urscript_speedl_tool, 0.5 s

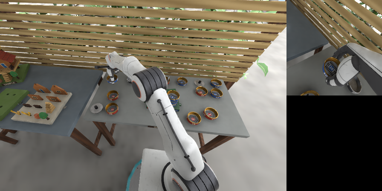R -267 652 729, -11 99 -2, -28 -1 96, 84, tips 21 13 177, 34 117 178, 9 118 178, -14 58 84, -31 58 75. Base. Camera 736, 0 77 63, 100 0 0

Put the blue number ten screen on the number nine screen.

speedl(in_tool([-0.189, -0.099, -0.092, -0.02, 0.00, 0.17]), a=5)
rq_move(126)
set_thumb([0.000, 0.000, 0.000])
set_index([0.000, 0.000, 0.000])
set_middle([0.000, 0.000, 0.000])
set_ring([0.001, 0.002, -0.004])
set_little([-0.001, 0.002, -0.005])
set_base([0.000, 0.000, 0.000])
